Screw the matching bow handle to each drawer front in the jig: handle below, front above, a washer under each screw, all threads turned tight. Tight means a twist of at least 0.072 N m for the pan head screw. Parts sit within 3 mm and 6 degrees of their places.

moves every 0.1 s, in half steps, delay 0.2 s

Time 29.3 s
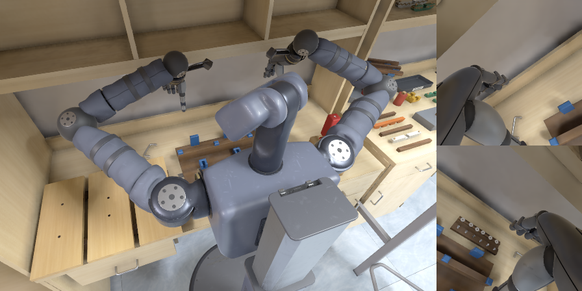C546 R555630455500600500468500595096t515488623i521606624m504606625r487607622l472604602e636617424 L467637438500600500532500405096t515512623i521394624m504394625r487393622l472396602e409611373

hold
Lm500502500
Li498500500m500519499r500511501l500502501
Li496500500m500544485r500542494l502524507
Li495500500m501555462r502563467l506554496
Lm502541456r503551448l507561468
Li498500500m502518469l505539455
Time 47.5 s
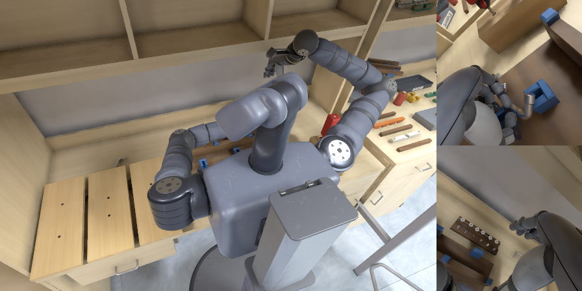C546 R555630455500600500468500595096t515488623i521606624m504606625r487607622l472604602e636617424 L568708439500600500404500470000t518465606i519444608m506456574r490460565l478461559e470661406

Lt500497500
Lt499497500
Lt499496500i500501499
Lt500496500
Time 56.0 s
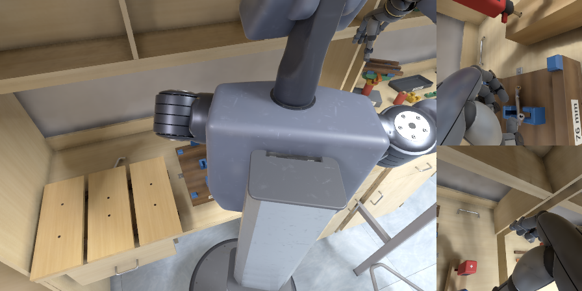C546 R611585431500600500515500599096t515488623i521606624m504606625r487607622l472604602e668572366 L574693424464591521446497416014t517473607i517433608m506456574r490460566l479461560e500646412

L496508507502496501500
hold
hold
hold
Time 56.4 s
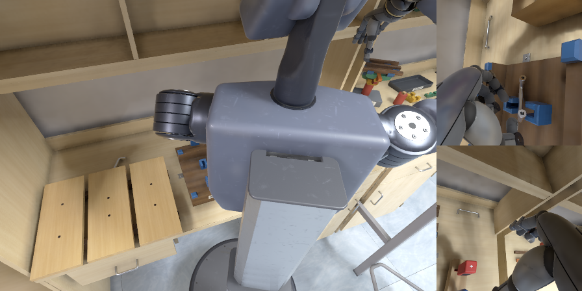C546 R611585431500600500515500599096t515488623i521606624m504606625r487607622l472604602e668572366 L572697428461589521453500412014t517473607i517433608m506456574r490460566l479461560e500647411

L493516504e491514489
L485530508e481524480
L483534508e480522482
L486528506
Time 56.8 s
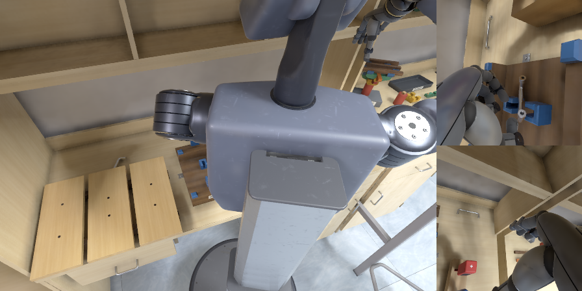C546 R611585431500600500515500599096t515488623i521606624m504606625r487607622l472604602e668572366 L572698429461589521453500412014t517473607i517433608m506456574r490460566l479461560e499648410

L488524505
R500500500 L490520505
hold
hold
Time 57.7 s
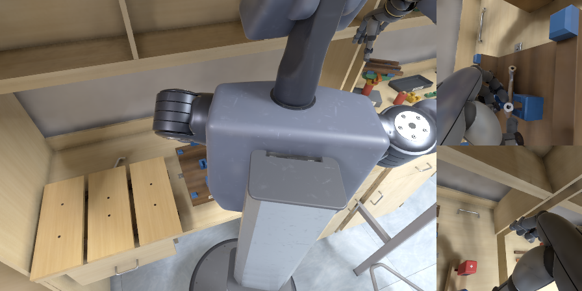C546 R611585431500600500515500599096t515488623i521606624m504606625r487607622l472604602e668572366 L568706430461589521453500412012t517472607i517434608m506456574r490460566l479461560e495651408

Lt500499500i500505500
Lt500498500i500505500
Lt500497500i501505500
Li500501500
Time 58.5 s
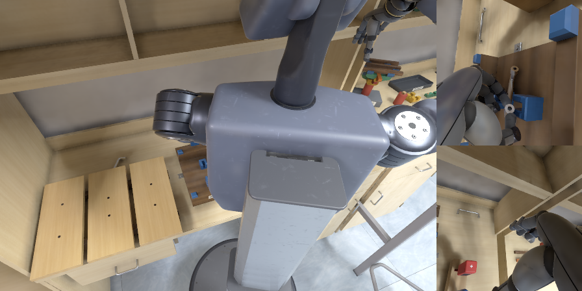C546 R611585431500600500515500599096t515488623i521606624m504606625r487607622l472604602e668572366 L568706431461589521453500412002t517466607i518442608m506456574r490460565l478461559e495651408

Lt500489495i500512494m500500497r500500497l501500497
Lt501488495m500500497
Lm500500497r500500497
Lt503488493m500500497r500500497l500500498
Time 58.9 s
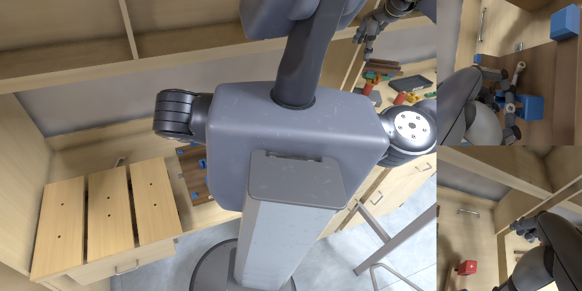C546 R611585431500600500515500599096t515488623i521606624m504606625r487607622l472604602e668572366 L568706431461589521453500412000t517466606i526446606m506456569r490460561l479461556e495651408

hold
L500496500t504489494m500500497r500499498l500499498
L500488500t504490494i494508495m500500497
L500478500t504490495l500499499
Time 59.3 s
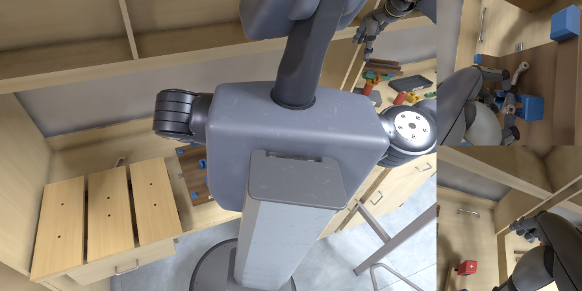C546 R611585431500600500515500599096t515488623i521606624m504606625r487607622l472604602e668572366 L568706431461590521453500412000t516466606i526446607m506456566r490460559l479461553e495651408

L500468500t504491495i496509495m500499498r499499499l500499499
L500462500t503492496i502508496
L500460500r499499499l500499499
L500468500t501492496r500499499
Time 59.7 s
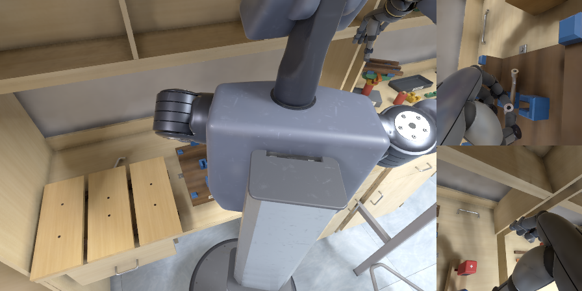C546 R611585431500600500515500599096t515488623i521606624m504606625r487607622l472604602e668572366 L568700431461590521453500412001t520465606i518443608m506456563r490459557l479459552e495650409

L500484500
Lr500498499
Lt500493497
Li501509495
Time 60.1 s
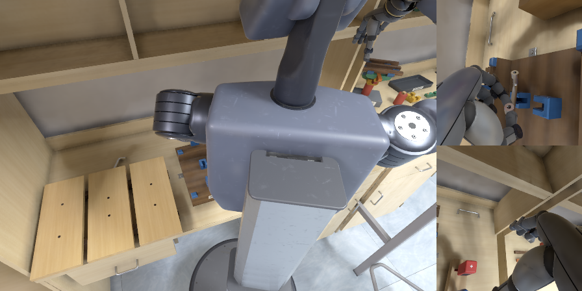C546 R611585431500600500515500599096t515488623i521606624m504606625r487607622l472604602e668572366 L568695431461590521453500412001t520465605i519443609m506455563r490458556l478458551e495649410

L500500500501496496500
L500500500503488488500e494504498
L499500498506482481500
L499500498507478475500
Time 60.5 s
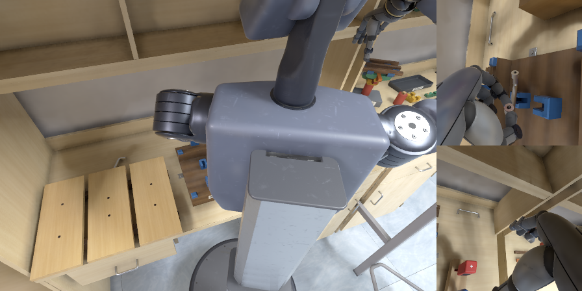C546 R611585431500600500515500599096t515488623i521606624m504606625r487607622l472604602e668572366 L568695431462590520455501411001t520466606i518443609m506455563r490457556l478458551e495650410

L501502498508476473500
L501502498510476474500
L501502498508476473500
L501502498508476473500
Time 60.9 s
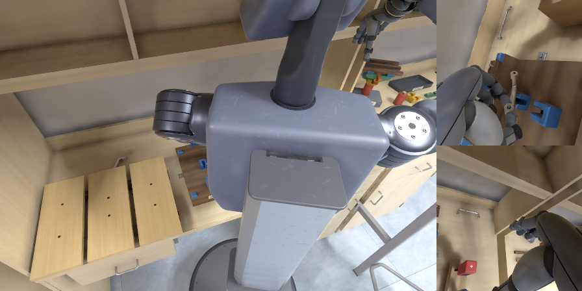C546 R611585431500600500515500599096t515488623i521606624m504606625r487607622l472604602e668572366 L568696430473594520469511406001t520466606i518443609m506455563r490457556l478458551e493652407

L499502498507476475500
L499502498507474475500
L501502498508474473500e497512480
L501504496508476473500
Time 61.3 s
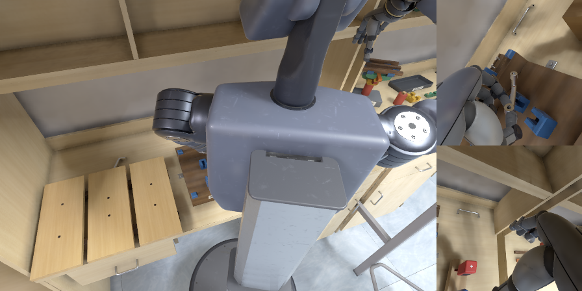C546 R611585431500600500515500599096t515488623i521606624m504606625r487607622l472604602e668572366 L569696430488597522489521403001t520466606i518443609m506455563r490457556l478458551e491656402

L501504496509476476500
L499504496507476475500
L501502498508476473500
L499502498508476473500t499493497i502509494
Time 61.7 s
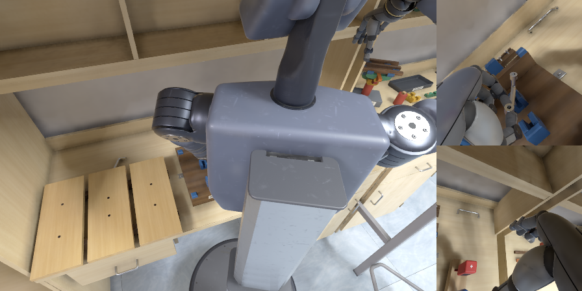C546 R611585431500600500515500599096t515488623i521606624m504606625r487607622l472604602e668572366 L570697429504596527515527405001t520466606i518443609m506455563r490457556l478458551e490660396

L499504496507476475500
L501504496507476475500
L501504496508476473500e506510479
L501502496508476473500
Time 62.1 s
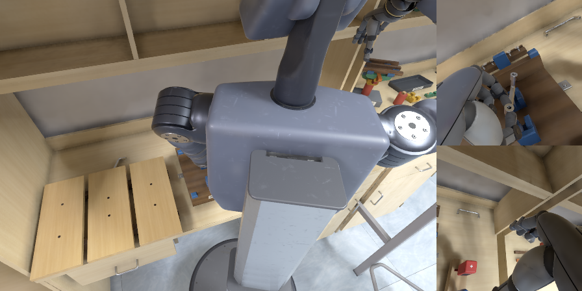C546 R611585431500600500515500599096t515488623i521606624m504606625r487607622l472604602e668572366 L570698429516593533534526410001t519466606i518443608m506455563r490457556l478458551e490662392

L501504496508476473500
L501504496507474475500e510506480
L501504496507476477500e511500497
L501504496506480479500
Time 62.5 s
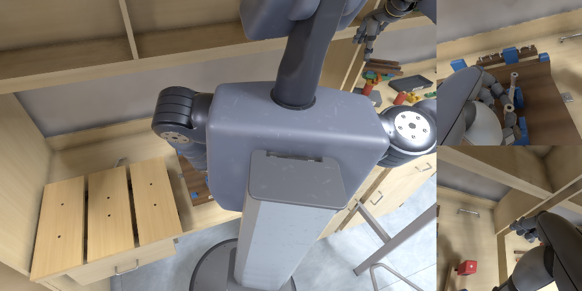C546 R611585431500600500515500599096t515488623i521606624m504606625r487607622l472604602e668572366 L571698429527587542554522419001t518466606i519443608m506455563r490457556l478458551e491664387

L501502498504488485500e505500497
L501500498502494494500
hold
hold
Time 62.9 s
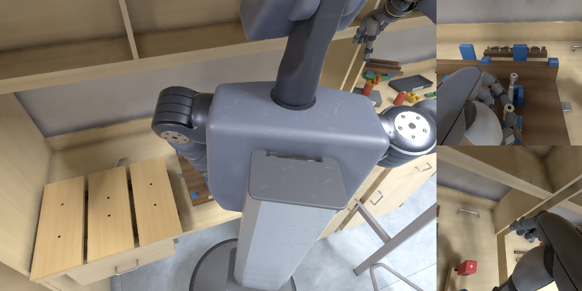C546 R611585431500600500515500599096t515488623i521606624m504606625r487607622l472604602e668572366 L572699429533580550568516429001t518466606i519443608m506455563r490457556l478458551e493665386

hold
L501502502504504493500
L503502505508506486500
L503506505508504488500
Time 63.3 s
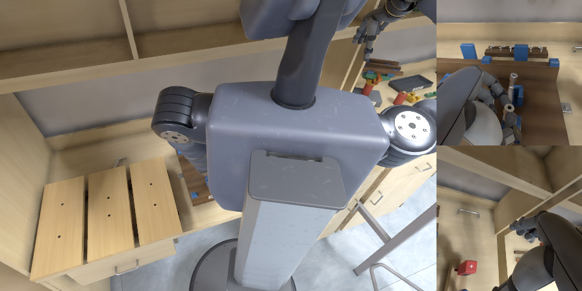C546 R611585431500600500515500599096t515488623i521606624m504606625r487607622l472604602e668572366 L572699428533580550569516429001t518466606i519443608m506455563r490457556l478458551e494665386

L501510502505502491500
L500514500
L500516500501500496500
L501514498
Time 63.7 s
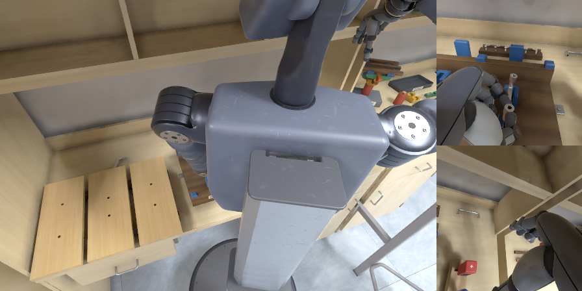C546 R611585431500600500515500599096t515488623i521606624m504606625r487607622l472604602e668572366 L572700430540575553568514428001t518466606i519443608m506455563r490457556l478458551e491665385

L498514499502500499500
L498516499504500499500
L498516499t500495498i501507495
Lt500498500i500502499
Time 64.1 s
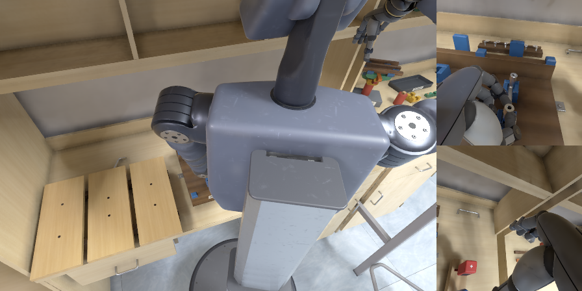C546 R611585431500600500515500599096t515488623i521606624m504606625r487607622l472604602e668572366 L573703429542573553568513428001t518466606i519443608m506455563r490457556l478458551e490666384

L499504502t500501500i500499501
Lt500502500i500498500
L499502502500500500500t500504500i500497500
Lt500504500i499496500
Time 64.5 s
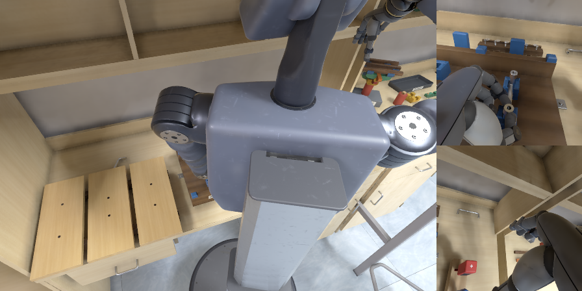C546 R611585431500600500515500599096t515488623i521606624m504606625r487607622l472604602e668572366 L573705429542572555568514428003t518467606i518442609m506455563r490457556l478458551e491666383

Lt500506501i499493500m500501505r500502504l501502502
Lt499502500i499495499m500501506l501503503
Lm500500506r500502507l500501504
Lt500498500m500500506r500500504l500501503
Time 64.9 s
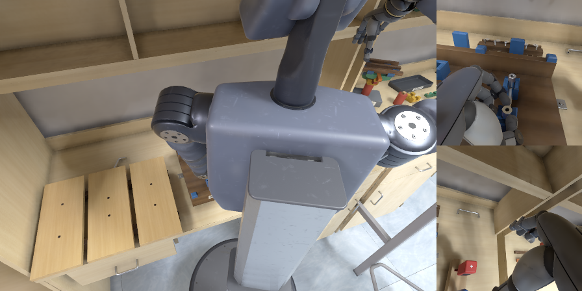C546 R611585431500600500515500599096t515488623i521606624m504606625r487607622l472604602e668572366 L573705429542572555568514428011t518473606i518436608m506456565r490458558l479459552e491666383

Lt500499500m500500505r500500502
Lm500500504r500500502l500500502
Lr500500502l500500502
Lr500500502
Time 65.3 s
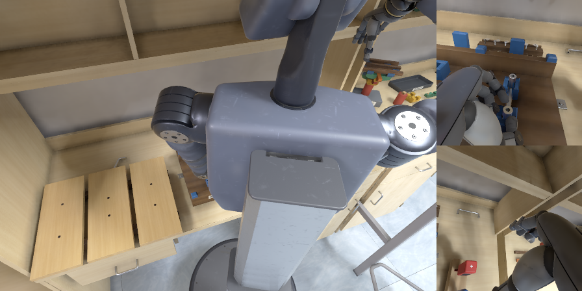C546 R611585431500600500515500599096t515488623i521606624m504606625r487607622l472604602e668572366 L573705429542572555568514428011t517471606i517434608m506456572r490459562l478461556e491666383

Lm500500501r500500502l501500502
R494500498 L500496500
R468502495 L500482500r500501501l501500502e497496510
R438502492 L499468502r500501501l500500501e496496513
R410502488 L498454501e494496513
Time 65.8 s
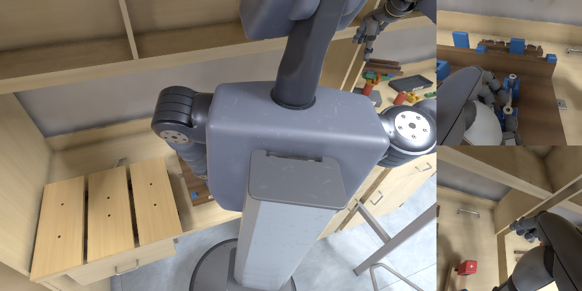C546 R610585431500600500515500599096t515488623i521606624m504606625r487607622l472604602e668571366 L573705429542572555568514428011t517471606i517434608m506456574r490459565l479461559e491666383

R394502486 L498446501e497496512
R386504484 L498442499e499496512
R386506484e432446568 L500448500e501496511
R389504482e425434557 L500468500e502496507
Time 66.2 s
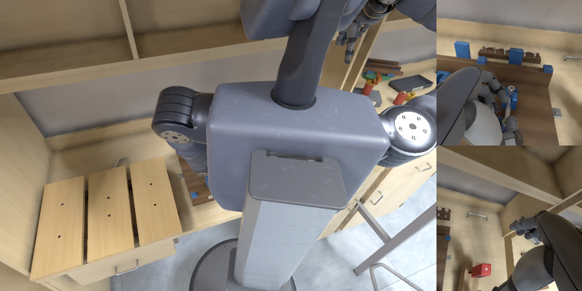C546 R593586429500600500515500599096t515488623i521606624m504606625r487607622l472604602e661565377 L572696429542573554568514428011t517471606i517434608m506456574r490460566l479461560e490665386

R390504483e417438555
R388504484e409438548 L501498498
R388504484e401436538
R388504484e398444535 L500500500
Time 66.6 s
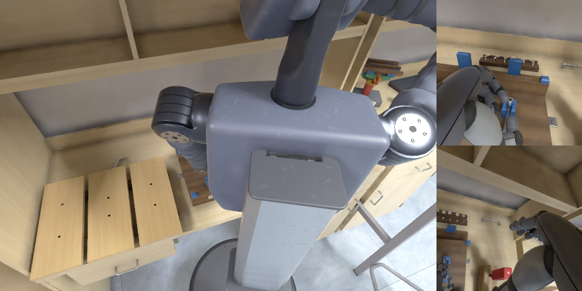C546 R567587424500600500515500599096t515488623i521606624m504606625r487607622l472604602e640550393 L572689429542573555568514428011t517471606i517434608m506456574r490460566l479461560e490664388

R392504483e396460534
R410504486
R432502491e433474510
R464500496e463480498
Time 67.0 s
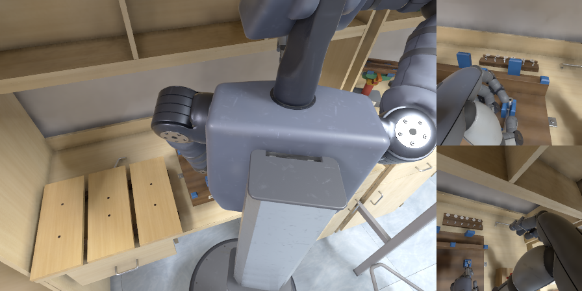C546 R546588422500600500515500599096t515488623i521606624m504606625r487607622l472604602e623541399 L572689429542572555568515428011t517471606i517434608m506456574r490460566l479461560e490664388

R488500497
hold
hold
hold
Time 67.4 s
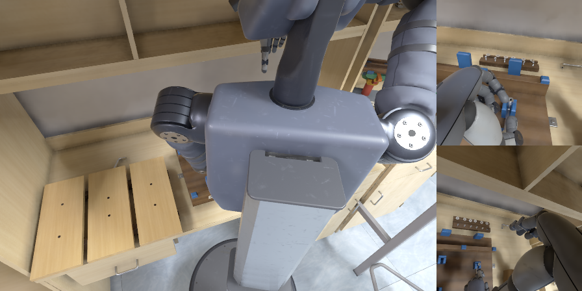C546 R537588420500600500515500599096t515488623i521606624m504606625r487607622l472604602e614538400 L572689429542572555568514428011t517471606i517434608m506456574r490460566l479461560e490664388

hold
B498500502
B494500509
B487500519
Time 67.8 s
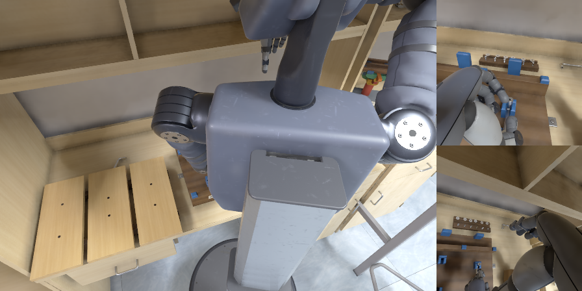C546 R537588420500600500515500599096t515488623i521606624m504606625r487607622l472604602e614538400 L572689429542572555568514428011t517471606i517434608m506456574r490460566l479461560e490664387

B480499530
R495498494 B474499540
B468499548
L497498497 B462498555
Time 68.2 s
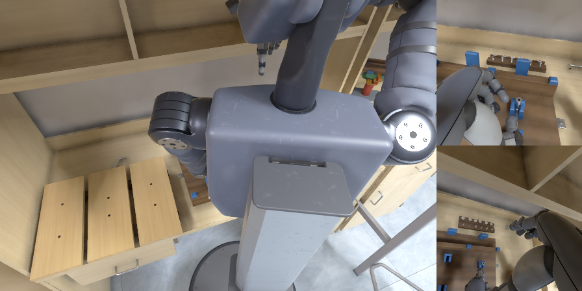C546 R530588415500600500508500600096t515488623i521606624m504606625r487607622l472604602e607538398 L565689426538573557573514433011t517471606i517434608m506456574r490460566l479461560e485664376

B457498563
R499498496 B453497569
B449497574
B446496579
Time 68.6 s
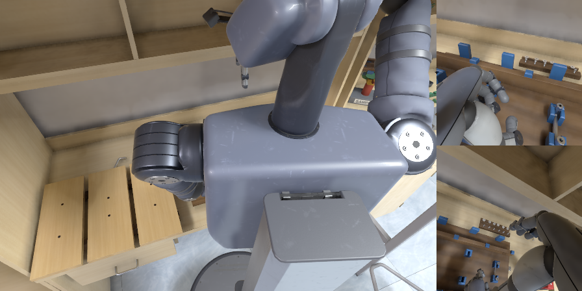C546 R515588396500600500492500600096t515488623i521606624m504606625r487607622l472604602e592538393 L547689413528573563583514446011t517471606i517434608m506456574r490460566l479461560e476664349

B444496581
L500500500 B444496582
B444496581
B445496581
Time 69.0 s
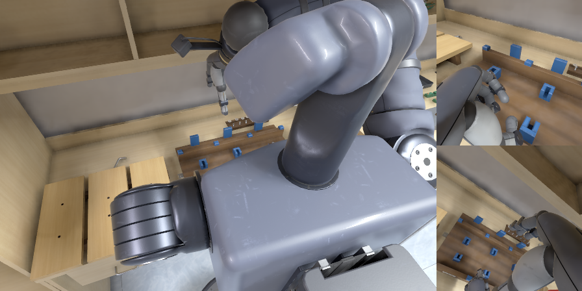C546 R500588370500600500471500596096t515488623i521606624m504606625r487607622l472604602e579538385 L528689394515572567592514464011t517471606i517434608m506456574r490460566l479461560e472664321

R502500501500498500500 B446496579
B448496575
L502500501 B452496570
B456497563
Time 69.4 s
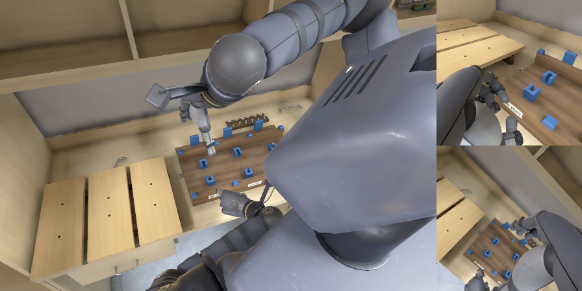C546 R491588337500600500449500586096t515488623i521606624m504606625r487607622l472604602e564538371 L512689367498572569598514487011t517471606i517434608m506456574r490460566l479461560e475664283

B461497555
B466498548
L501500502 B472498540
R499500504 B478499530
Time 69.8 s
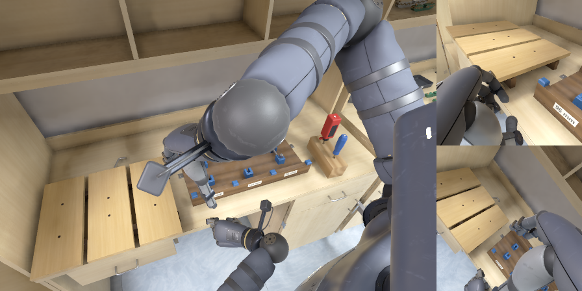C546 R489588307500600500431500573096t515488623i521606624m504606625r487607622l472604602e553538354 L504689341483572567599514509011t517471606i517434608m506456574r490460566l479461560e487664248

R499500504500502500500 B485499520
R500502506 L501502504 B492499511
B498499503
B501499494
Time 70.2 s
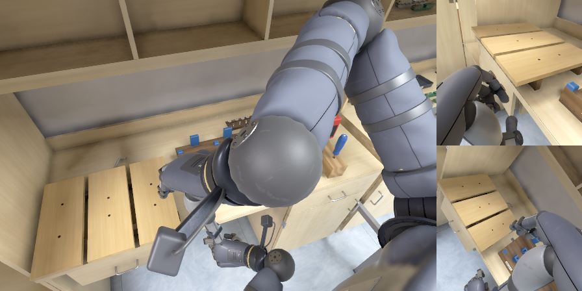C546 R491588295500600501426500568096t515488623i521606624m504606625r487607622l472604602e551537348 L504689330478572566598514517011t517471606i517434608m506456574r490460566l479461560e492664239

B501499485
B500499475
R504498499 B500499466
L504498499 B500499457
